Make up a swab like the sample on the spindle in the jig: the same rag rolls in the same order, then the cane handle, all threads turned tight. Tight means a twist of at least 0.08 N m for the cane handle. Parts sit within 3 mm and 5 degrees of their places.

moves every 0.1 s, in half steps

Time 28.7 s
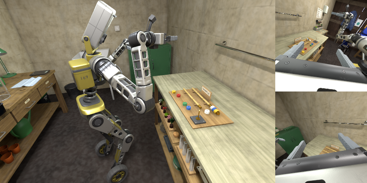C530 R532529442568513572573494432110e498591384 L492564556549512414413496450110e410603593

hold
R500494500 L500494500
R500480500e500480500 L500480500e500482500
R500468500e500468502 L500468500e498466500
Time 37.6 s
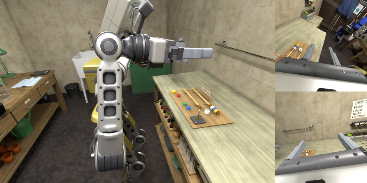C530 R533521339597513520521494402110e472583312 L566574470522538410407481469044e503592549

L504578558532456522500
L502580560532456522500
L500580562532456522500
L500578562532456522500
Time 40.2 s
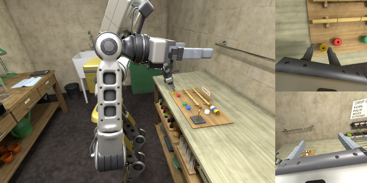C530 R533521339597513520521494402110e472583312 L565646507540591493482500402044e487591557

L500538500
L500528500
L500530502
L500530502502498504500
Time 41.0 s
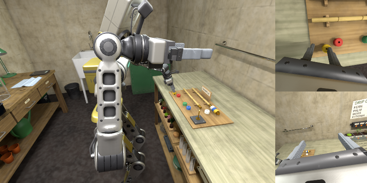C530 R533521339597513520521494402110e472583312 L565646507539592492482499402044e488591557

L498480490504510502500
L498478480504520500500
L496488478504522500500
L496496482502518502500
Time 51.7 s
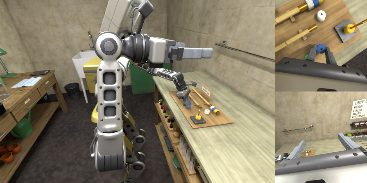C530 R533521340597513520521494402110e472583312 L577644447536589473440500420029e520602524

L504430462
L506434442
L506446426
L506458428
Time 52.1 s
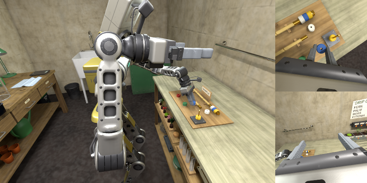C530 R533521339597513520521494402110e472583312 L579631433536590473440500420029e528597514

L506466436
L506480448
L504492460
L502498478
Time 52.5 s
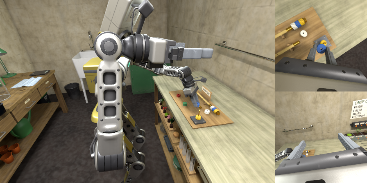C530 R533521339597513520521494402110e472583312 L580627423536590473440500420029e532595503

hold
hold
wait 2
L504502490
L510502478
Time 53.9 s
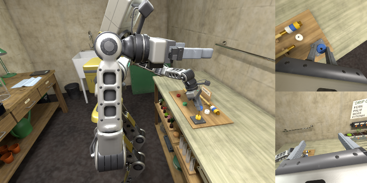C530 R533521339597513520521494402110e472583312 L582629417536589473440500420029e533594496

L500504500
hold
hold
hold
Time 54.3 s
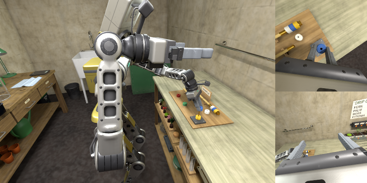C530 R533521339597513520521494402110e472583312 L582630417536589473440500420029e533595496

L500516500
L500534500
L498544500
L500542500
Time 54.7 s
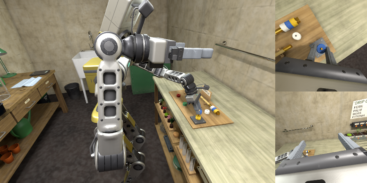C530 R533521339597513520521494402110e472583312 L582637417536590473440500420029e532597496

L500536500
L500526500
L500514500
L500504500
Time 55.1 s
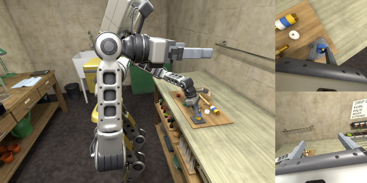C530 R533521339597513520521494402110e472583312 L582642417536589473440500420029e530599496

hold
hold
L500500500500500500515
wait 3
L500500500
hold
hold
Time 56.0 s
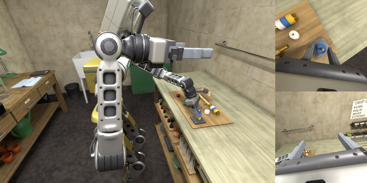C530 R533521339597513520521494402110e472583312 L582642417536589473440500420044e530599496

L492480506
L484456514
L486434526500498500500
L498428536500494500500
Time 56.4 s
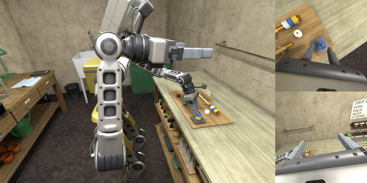C530 R533521339597513520521494402110e472583312 L580633420536589473441500420044e531597500

L538454544500486498500
L576490546500476498500
L594514546498470496500
L590524540498472496500
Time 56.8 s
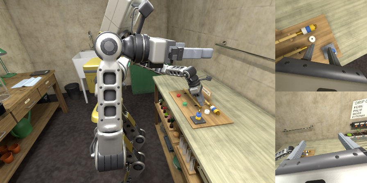C530 R533521339597513520521494402110e472583312 L593629430542588479454500411044e533593502

L566540530498482496500
L540554518498492498500
L518552508
L506540502
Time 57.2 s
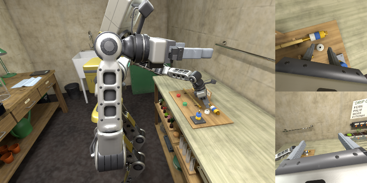C530 R533521340597513520521494402110e472583312 L603638435544588482462500407044e533595500

L500522500
hold
hold
L500522498
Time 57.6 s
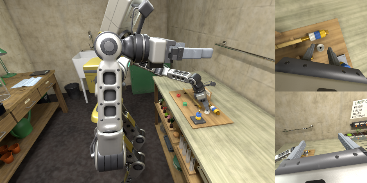C530 R533521339597513520521494402110e472583312 L603641435544588482462500408044e532596500

L502540498
L504542498
L504532498
L500518500
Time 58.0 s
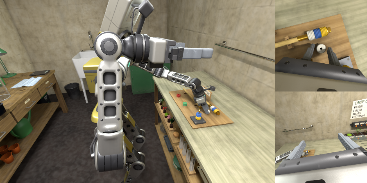C530 R533521339597513520521494402110e472583312 L604649434544588482462500408044e531598497

hold
L500500500
hold
L500500500500500500476
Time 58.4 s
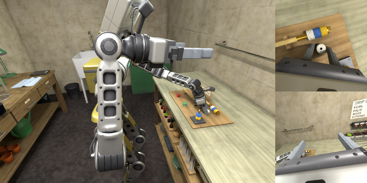C530 R533521339597513520521494402110e472583312 L604650434544588482462500408044e531598497

hold
hold
hold
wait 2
L500480500
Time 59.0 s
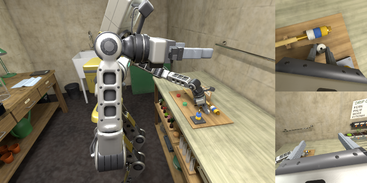C530 R533521339597513520521494402110e472583312 L604650434544588482462500408028e531598497

L498458498
L490438488
L480430476e508486496
L466434462502500500500
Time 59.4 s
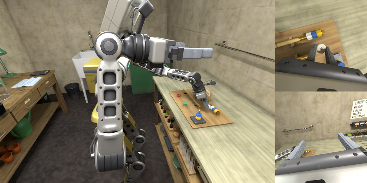C530 R533521340597513520521494402110e472583312 L599635429545588482462500407028e533595497

L456442452
L456454452
L460466458
L468480466
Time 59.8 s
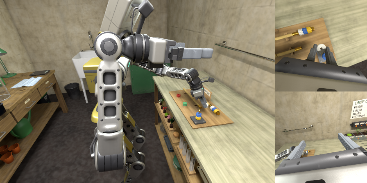C530 R533521339597513520521494402110e472583312 L592627421545588482462501407028e534593494

L476492472
L486498484
hold
hold
hold
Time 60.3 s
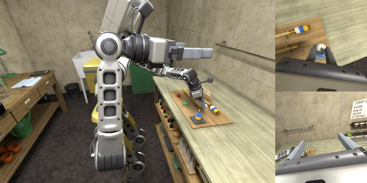C530 R533521339597513520521494402110e472583312 L589626418545588482462501407028e534593491

hold
L488502498
L474504496
L472504496
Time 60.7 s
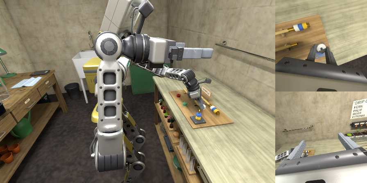C530 R533521339597513520521494402110e472583312 L585627417545588482462501407028e533594492

L476504498
L484506498
L492506498
L498506500
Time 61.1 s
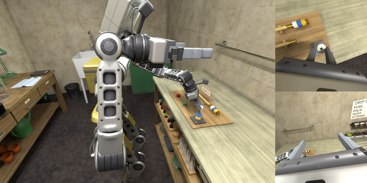C530 R533521339597513520521494402110e472583312 L583628417545588482462501407028e533596492

L498506500
L500506500
L500506500
L500506500
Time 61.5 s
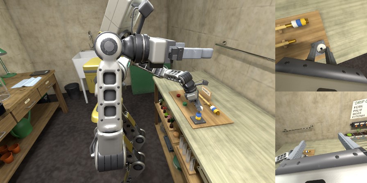C530 R533521339597513520521494402110e472583312 L582629417545588482462501407028e532596493

hold
hold
hold
L500516500
L500530500
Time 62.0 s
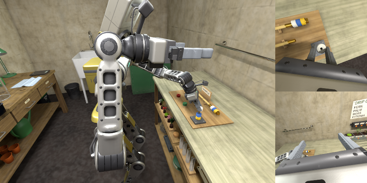C530 R533521339597513520521494402110e472583312 L582631417545588482462501407028e532597493

L500534500
L500526500
L500514500
hold
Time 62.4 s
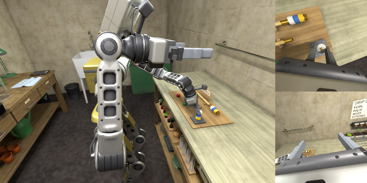C530 R533521339597513520521494402110e472583312 L582636417545588482462501407028e531599493

hold
L500500500500500500516
hold
hold
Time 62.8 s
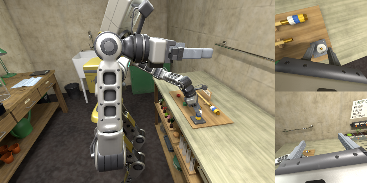C530 R533521339597513520521494402110e472583312 L582636417545588482462501407044e531599493

hold
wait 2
L500476500
L500454504498496502500
L504452516494482508500
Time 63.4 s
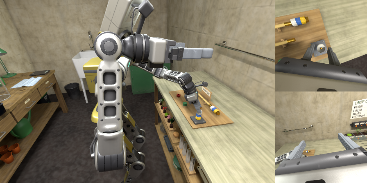C530 R533521339597513520521494402110e472583312 L582630418544588482465499406044e532597493

L508464532488466514500
L510484544484452522500
L510500552480442528492
L512508554478436530500
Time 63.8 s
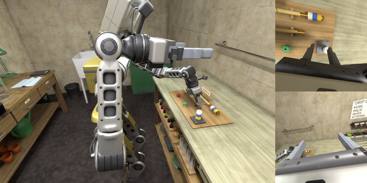C530 R533521339597513520521494402110e472583312 L585627428534593485504483402036e532597495

L512508556478436530500
L512508556478436530500
L512506556476436530500e496502526
L512506554476436530500
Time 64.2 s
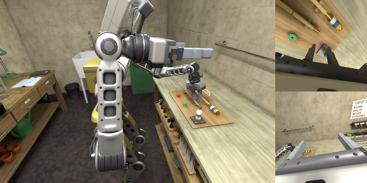C530 R533521339597513520521494402110e472583312 L587629440520596481555473421036e530599500

L514504554478436530500
L514506554478436530500
L514504552478436530500
L512506552478438530500
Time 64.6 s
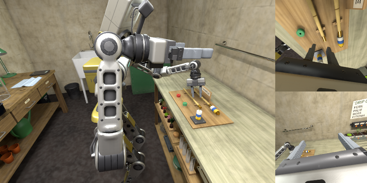C530 R533521339597513520521494402110e472583312 L590630452509595472590480461036e528601504

L514504550478438528500
L512504542478436528500
L510510532480440528500
L510526530486460520500
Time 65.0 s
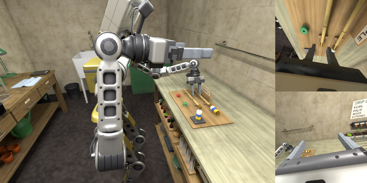C530 R533521339597513520521494402110e472583312 L593632460505591460600498507036e526603507

L508542528492480510500
L506544518
L502538506
L500522500
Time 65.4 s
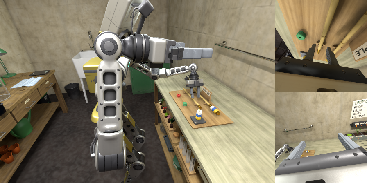C530 R533521339597513520521494402110e472583312 L594641464505591458599501513036e524605508

hold
hold
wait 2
L500522498
L500542496
